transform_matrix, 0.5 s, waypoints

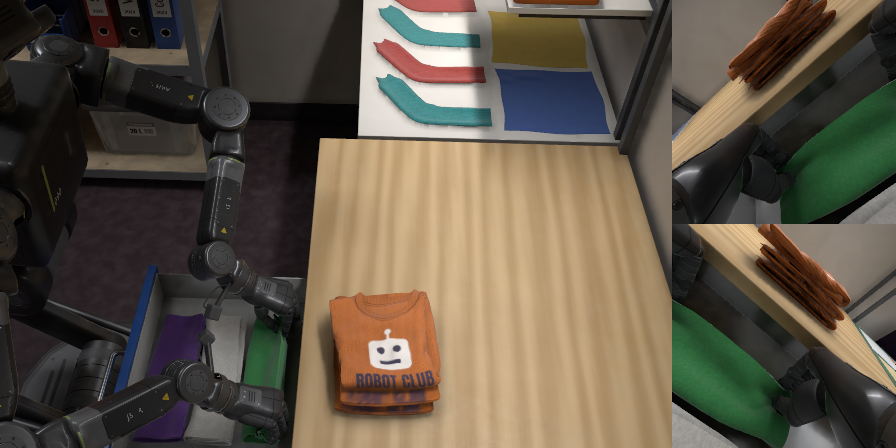R 472 -292 716, 13 1 -99, 99 8 14, 0, tips 16 33 124, 21 48 125, 4 47 125, -12 47 122, -28 49 109. L 474 -83 716, 13 -1 -99, -99 7 -13, 2, tips 14 -33 124, 22 -50 126, 3 -49 127, -13 -48 122, -27 -49 109. Base. Camera 624 -980 2009, -3 68 -74, 100 4 0
right matrix: -0.076 0.988 0.135 0.472 0.997 0.076 0.011 -0.292 0.000 0.135 -0.991 0.716; gripper: 0.000; thumb: 0.016 0.033 0.124; index: 0.021 0.048 0.125; middle: 0.004 0.047 0.125; ring: -0.012 0.047 0.122; little: -0.028 0.049 0.109
left matrix: -0.070 -0.988 0.134 0.474 -0.998 0.069 -0.012 -0.083 0.003 -0.135 -0.991 0.716; gripper: 0.002; thumb: 0.014 -0.033 0.124; index: 0.022 -0.050 0.126; middle: 0.003 -0.049 0.127; ring: -0.013 -0.048 0.122; little: -0.027 -0.049 0.109
base: 0.000 0.000 0.000

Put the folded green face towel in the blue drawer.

right matrix: -0.077 0.984 0.159 0.474 0.997 0.076 0.008 -0.293 -0.004 0.159 -0.987 0.714; thumb: 0.021 0.076 0.101; index: 0.018 0.024 0.111; middle: 0.006 0.035 0.118; ring: -0.012 0.047 0.121
left matrix: -0.071 -0.984 0.162 0.476 -0.997 0.070 -0.013 -0.082 0.001 -0.163 -0.987 0.715; gripper: 0.000; thumb: 0.021 -0.076 0.101; index: 0.018 -0.023 0.111; middle: 0.006 -0.034 0.118; ring: -0.012 -0.047 0.121
